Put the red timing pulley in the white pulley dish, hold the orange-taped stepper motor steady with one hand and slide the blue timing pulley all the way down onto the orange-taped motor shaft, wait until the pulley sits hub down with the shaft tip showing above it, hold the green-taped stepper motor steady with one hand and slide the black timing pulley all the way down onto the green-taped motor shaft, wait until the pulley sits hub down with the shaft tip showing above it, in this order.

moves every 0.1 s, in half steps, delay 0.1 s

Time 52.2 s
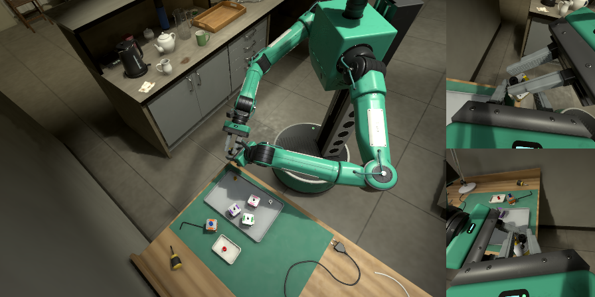C555 R485701384465556425410503544027e531683514 L488709390440562551565500576054e611676336

hold
hold
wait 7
R501488502
R501476502 L502496499
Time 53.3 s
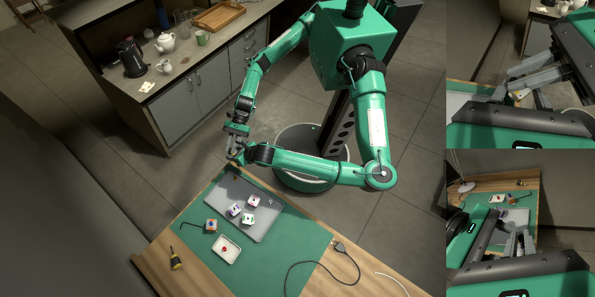C555 R485701385465557426410502544015e531683514 L488709390440562551565500576054e611676336

R504456502 L501496490500492500500
R507444503 L501496478500482500500
R523458507496494500500 L502496466498474501500
R543484508492488503500 L501496457498470501500
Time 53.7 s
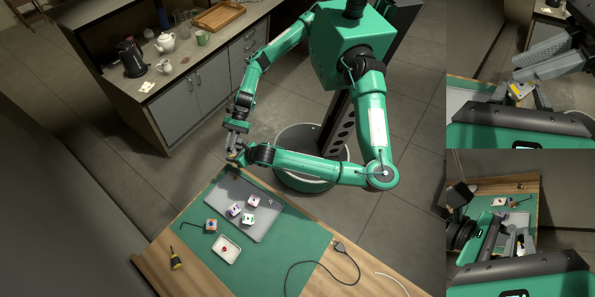C555 R485693384465556425410502544015e530679514 L488709387437562547560500580054e612674336

R560498512489482505500 L501498452500466500500
R572500514487476506500 L501496450500464500500
R581500513486474504500 L503496448500464500500
R581498513486474504500 L503494448498464501500
